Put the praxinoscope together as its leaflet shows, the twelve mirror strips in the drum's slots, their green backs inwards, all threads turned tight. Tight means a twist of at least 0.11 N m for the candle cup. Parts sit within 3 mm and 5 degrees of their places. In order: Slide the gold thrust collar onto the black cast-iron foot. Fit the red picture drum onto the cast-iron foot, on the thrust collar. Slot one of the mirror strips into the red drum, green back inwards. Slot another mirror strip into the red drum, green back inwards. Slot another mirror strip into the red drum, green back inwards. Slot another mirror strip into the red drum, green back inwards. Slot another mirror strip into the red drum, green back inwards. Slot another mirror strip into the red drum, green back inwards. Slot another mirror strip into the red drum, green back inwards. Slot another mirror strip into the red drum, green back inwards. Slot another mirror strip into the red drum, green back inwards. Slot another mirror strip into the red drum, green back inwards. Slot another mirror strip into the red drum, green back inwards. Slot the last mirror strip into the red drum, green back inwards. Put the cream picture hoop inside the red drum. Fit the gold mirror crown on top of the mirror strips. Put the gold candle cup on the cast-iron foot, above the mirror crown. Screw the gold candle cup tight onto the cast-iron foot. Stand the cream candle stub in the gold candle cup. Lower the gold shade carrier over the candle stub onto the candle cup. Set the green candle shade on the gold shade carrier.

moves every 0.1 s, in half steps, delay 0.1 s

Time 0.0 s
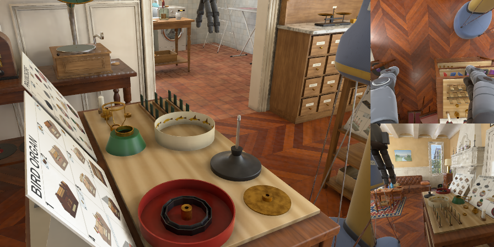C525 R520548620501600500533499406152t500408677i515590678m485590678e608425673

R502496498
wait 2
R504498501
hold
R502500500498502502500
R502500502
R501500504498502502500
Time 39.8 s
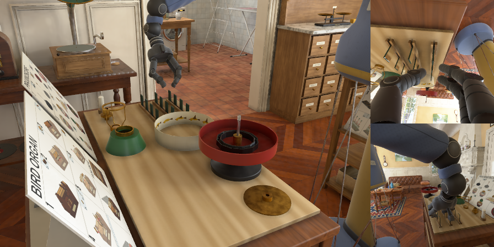C525 R479601566530573439590500544022t500478677i515522678m485522678e551489659

R505538497t500503499
R504534499t500509497i500494498m500494498
R502526498t500503500i500499500m500499500
R502512498t500505498i500496499m500496499
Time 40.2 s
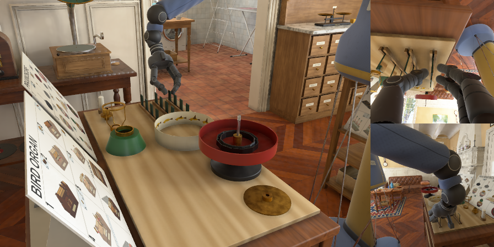C525 R479608566530573439590500544012t500484675i515518677m485518677e550492658

Rt500495501i500501501m500502501
Ri500501501
Rt500495502m500502501
Rt500498501
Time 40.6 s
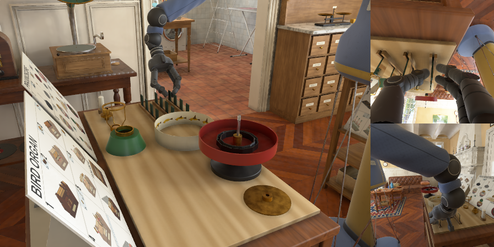C525 R479609565530573439590500544015t500481676i515518678m485519678e550493658

R502498498
hold
hold
Rt500504500i500496500m500496500
Rt500505500i500495500m500495500
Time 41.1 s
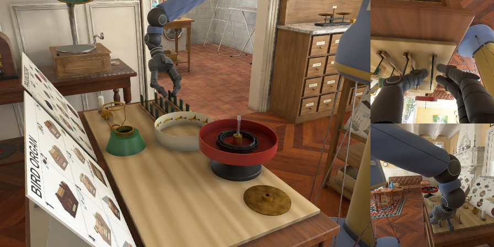C525 R479609565530573439590500544017t500479676i515518678m485519678e550493658

Rt500505500i500495500m500495500
Rt500505500i500495500m500495500
Rt500505500i500495500m500495500
Rt500505500i500495500m500495500
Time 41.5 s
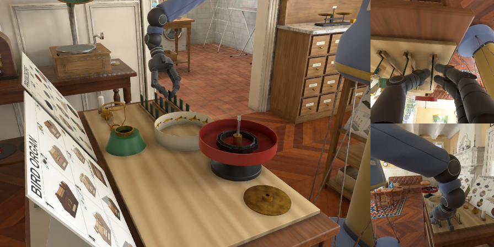C525 R479609565529573439590500544004t500486676i515512678m485513678e550493658

Rt500500501i500495500m500495500
Rt500506497i500495498m500496498
Rt500518491i500487494m500488494
Rt500528484i500479489m500480490
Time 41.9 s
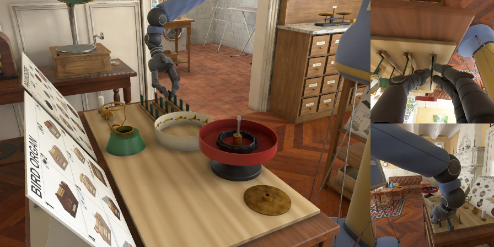C525 R479609565529573439590500544000t500487677i515510679m485510678e550493658

R502494498t500529483i500477488m500478489
R502482498t500529483i500476488m500477489
R502464498
R505440497
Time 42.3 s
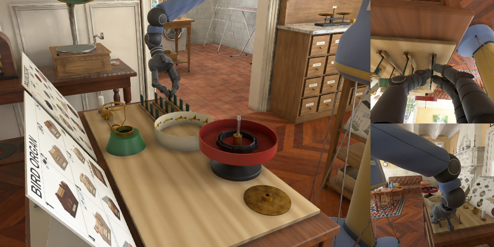C525 R479606566529573439590500543000t500489676i515509678m485509677e551492658

R509422490m500478489e509472506
R522422464e507474504
R535434436498498498500e502488502
R546456416497498497500e497502495
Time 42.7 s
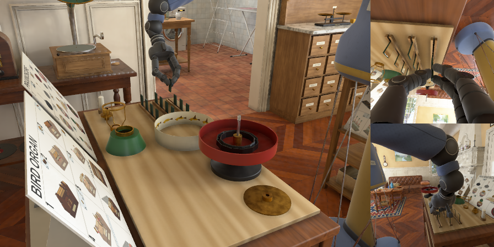C525 R482592560529573439590501543000t500489676i515509678m485509678e554487661

R550476407495500497500e495508495
R553484403495500497500e491510494
R555486404495500497500e488510489
R555488404495500497500
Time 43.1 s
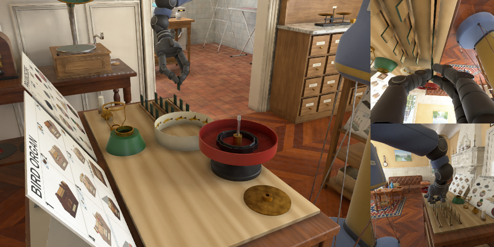C525 R492587541531571437590500544000t500489676i515509678m485509678e552488660

R553486403495500497500
R553488403495500497500
R553488403e477510474
R553488403495502497500e477508476
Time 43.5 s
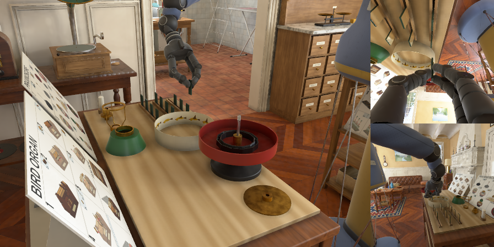C525 R505585517533569435590499544000t500489676i515509678m485509678e548490655

R553486401495502497500e474510471
R555488404494500499500e473512467
R553488403494500499500
R553490403495500497500
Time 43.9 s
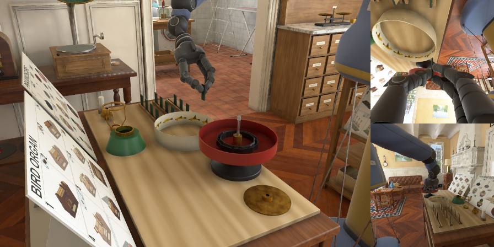C525 R514583499534566433590499544000t500489676i515509678m485509678e541491647

R553488401495500497500
R553488403495502497500e468514452
R553488403494502499500e466510451
R553488401494500499500e463516445
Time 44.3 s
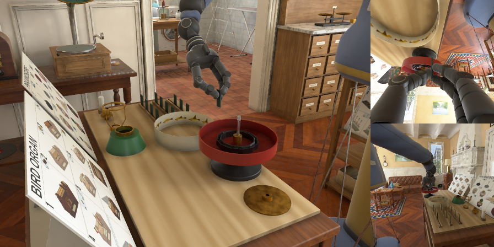C525 R525581478535564431590498544000t500489676i515509678m485509678e533493636

R553488401495500497500e463514438
R553490403495500497500
R552490405
R545506420496502499500
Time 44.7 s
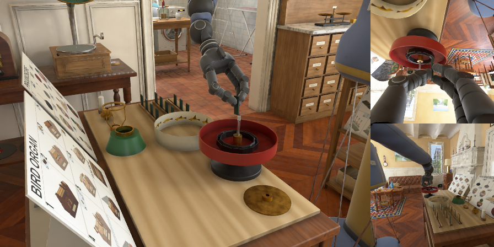C525 R536579458537561430589497545000t500489676i515509678m485509678e525496621

R535522438496502499500
R520532468e488524473
R509530490
R502518500
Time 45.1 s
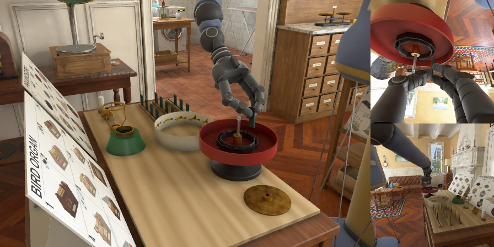C525 R542583447537559429590497544000t500489676i515509678m485509678e522501614

Rt500528484i500476487
R502498498
hold
hold
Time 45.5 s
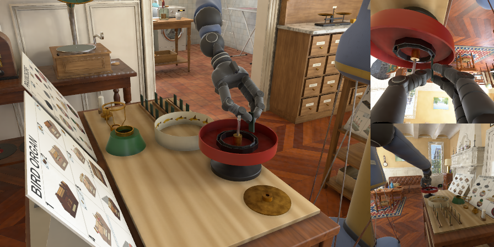C525 R542585447537559428590498544000t500489676i515509678m485509678e522501614

hold
R505504495500504498500
R508510492501508494500
R510512490
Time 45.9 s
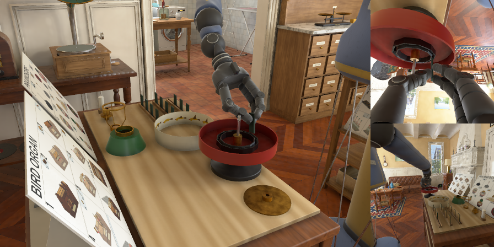C525 R543586446536559427591496541000t500489676i515509678m485509678e522503614

R508512492500504498500
R506510493
R505508497
R502502500
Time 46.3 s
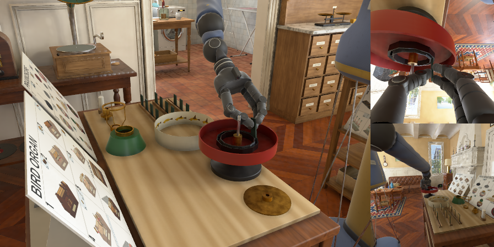C525 R543589445535558427592495540000t500489676i515509678m485509678e522505613

R499500504502500500500
R499498504504496501500
R500496502506492501500
R503496497513490505500
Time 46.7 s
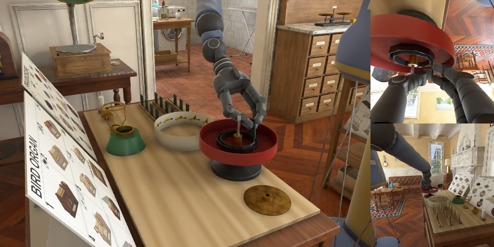C525 R543589446537560429590494542000t500489676i515509678m485509678e521504612

R504498491519492508500
R505500489523494509500
R507502489521498509500
R508502492513506507500e491476475
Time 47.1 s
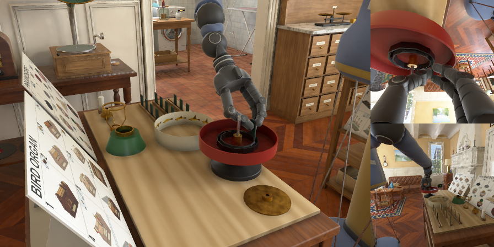C525 R543590445536572440589493545000t500489676i515509678m485509678e517496601

R508502494503514503500e500496500
R508500492500524500500
R511498486500534500500
R512498482500538500500
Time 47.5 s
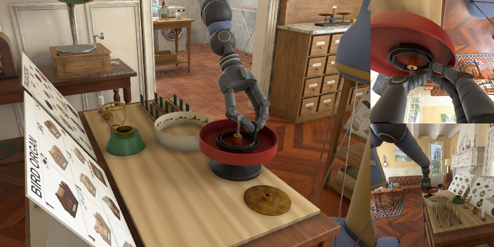C525 R544591443525573436595493529000t500489676i515509678m485509678e518496602

R512498482500540502500
R510500484500540502500
R508498483500538500500e497510487
R507498485500532500500e493504484
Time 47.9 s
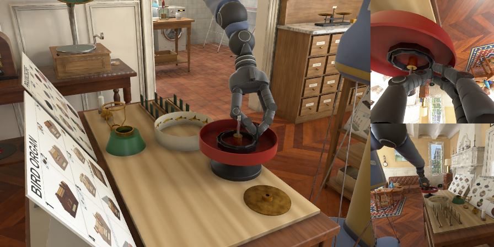C525 R545591439503573432600493498000t500489676i515509678m485509678e517500600

R507498489500522502500e494504488
R503498495500512502500
R502498498500504500500
hold
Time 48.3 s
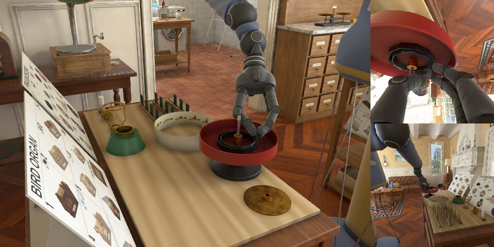C525 R545591438498573432599494490000t500489676i515509678m485509678e516500598

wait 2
Rt500514493i500487494m500488495
Rt500500501i500499500m500499500
Rt500499500i500501500m500501500
Rt500498500i500503500m500503500
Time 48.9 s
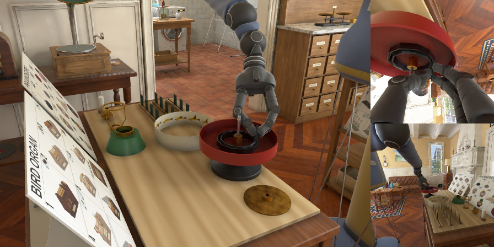C525 R545591438498573432599494490000t500488677i515510678m485510678e516500598

Rt500497499i500503499m500503499
R504498499t500493499i500508499m500507499
Rt500493500i500507500m500506500
Rt500496501
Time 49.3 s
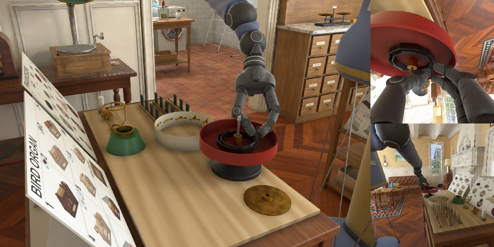C525 R546591438498573432599494490013t500481676i515517678m485517677e516500598

hold
hold
R502490498m500501500
R502476498
R499458504t500499500
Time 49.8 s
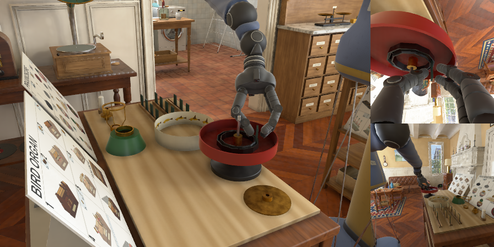C525 R546589438498573432599494490016t500480677i515519678m485519678e516499598

R495440511500498500500
R484448535500494500500e517466553
R467478566500490502500e530486587
R455502588500488502500e541504610
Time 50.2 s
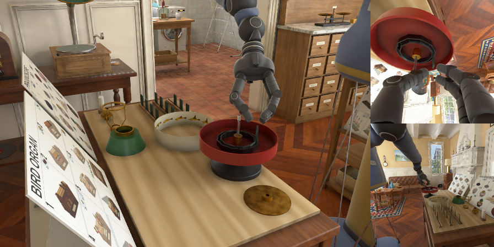C525 R543580443499573432600494493017t500479677i515519678m485519678e520492609

R452514596500486502500e547508611
R453514592500486502500
R453514590502488500500
R453512590502488500500
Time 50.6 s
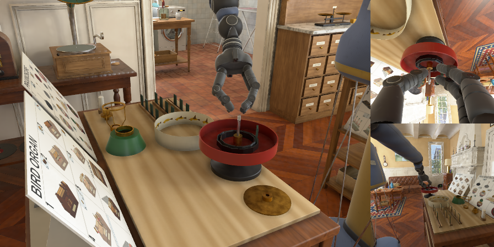C525 R532583464505573431600495503017t500479677i515519678m485519678e530494631

R453512590500486502500e549502581
R453514592500486502500e548496570
R453512592502488502500
R453512592502488502500
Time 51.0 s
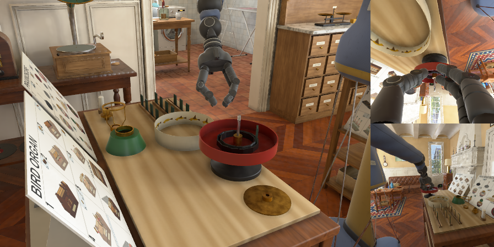C525 R520587487511573432599497513017t500479677i515519678m485519678e540494646

R453512592502486500500
R453512592502486500500
R453512590502486502500e529494533
R453512590502488502500e526492529
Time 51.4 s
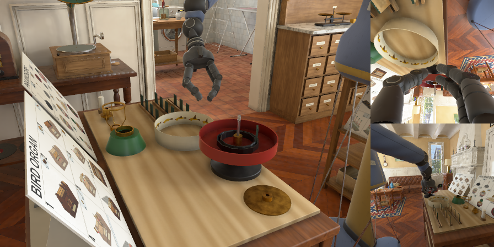C525 R511589505517573433598498522017t500479677i515519678m485519678e548494656

R453512590502488502500e522494521
R453512592502486502500
R453512592502486500500
R453514592502488500500
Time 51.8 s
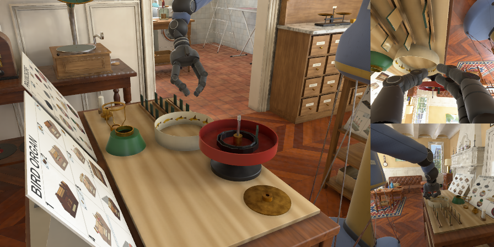C525 R500592525522573435595499532017t500479677i515519678m485519678e553493661

R453512590502488502500e502490498
R453514588502486502500
R454516586502486502500
R464530568502490500500
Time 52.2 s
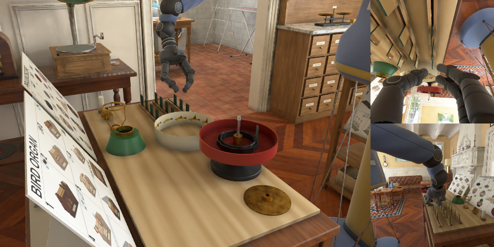C525 R488596547528573437591500541017t500479677i515519678m485519678e553491661

R481552537502494500500
R493558511
R500548500
R502526498
